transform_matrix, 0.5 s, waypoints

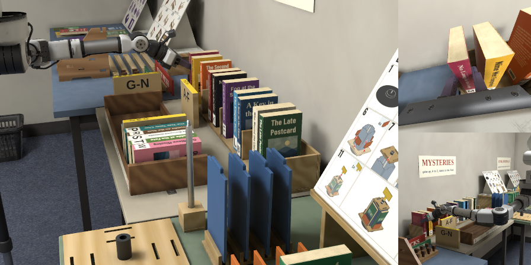R 861 371 127, 87 0 -49, 0 -100 0, 32. Base. Camera 355 -1510 630, 25 89 -37, 96 -28 -2
matrix: 0.493 -0.004 0.870 0.861 -0.003 -1.000 -0.003 0.371 0.870 -0.001 -0.493 0.127; gripper: 0.032
base: 0.000 0.000 0.000

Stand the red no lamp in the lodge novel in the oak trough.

matrix: 0.690 -0.002 0.724 0.835 0.003 -1.000 -0.005 0.370 0.724 0.006 -0.690 0.207; gripper: 0.023
